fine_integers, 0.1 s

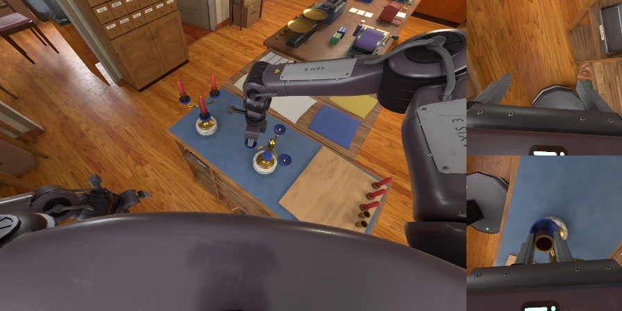R 510 -36 977, 0 0 -100, 99 -15 0, 30. L 233 393 922, 25 18 -95, 57 -82 0, 110. Base. Camera 120 8 1542, 48 4 -88, 8 -100 0
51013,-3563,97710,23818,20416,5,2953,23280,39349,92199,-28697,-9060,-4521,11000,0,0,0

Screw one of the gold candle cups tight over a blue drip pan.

51031,-3542,97663,27899,14290,32,2174,23285,39374,92186,-28685,-9054,-4521,11000,7,-3,-3
